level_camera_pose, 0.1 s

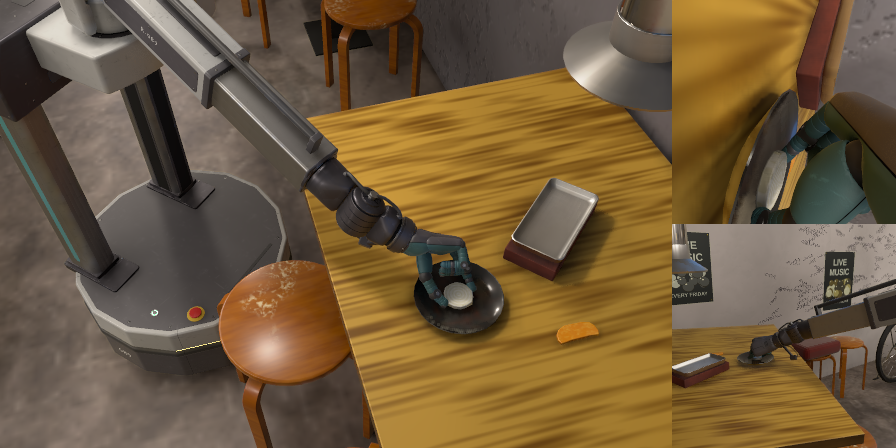R 177 989 681, 39 59 -70, 87 0 49, 25, tips 15 13 122, 14 73 123, 7 32 73, -8 28 68, -16 30 59. Camera 1013, -3 76 65, 100 4 0
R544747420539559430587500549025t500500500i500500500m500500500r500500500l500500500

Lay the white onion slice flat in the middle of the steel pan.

R545742421539559430587500549010t501512498i502485498m500500498r500500497l500501500
